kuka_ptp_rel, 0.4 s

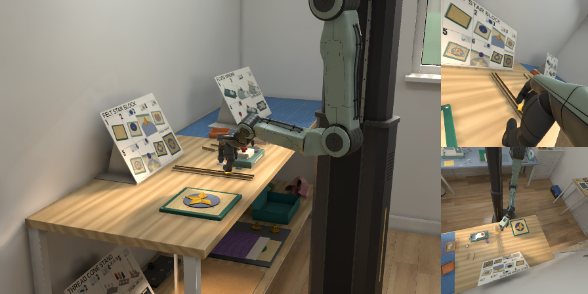R joints 91 -13 107 -27 -51 47, 19 -453 74, 0 -25 -97, -59 -78 20, 24, tips 22 26 129, 22 86 131, 8 52 90, -14 49 79. Torso joints 794. Base. Camera 1577 791 746, -75 -60 -29, -63 78 0

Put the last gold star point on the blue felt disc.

PTP_REL {A1 13.62, A2 6.49, A3 -5.46, A4 21.77, A5 0.73, A6 -32.98}
GRIP(23.8)
